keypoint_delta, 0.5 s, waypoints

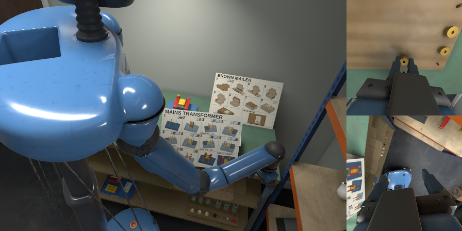R 408 909 608, 0 100 0, 38 0 -93, 94. L -337 1031 1224, 0 100 0, 88 0 -48, 23. Base. Camera 1936, 3 65 76, 100 -4 0

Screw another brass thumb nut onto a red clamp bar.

R500500500 L591454502484500518519500476 B500500500
